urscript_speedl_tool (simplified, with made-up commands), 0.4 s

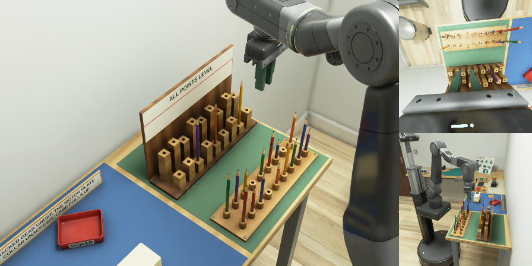R 141 635 830, -1 100 0, -63 -1 -78, 20. Base. Camera 890, 0 69 72, 100 1 0

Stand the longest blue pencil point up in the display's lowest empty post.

speedl(in_tool([0.177, -0.101, 0.087, 0.00, 0.00, 0.00]), a=5)
rq_move(209)
set_base([0.000, 0.000, 0.000])
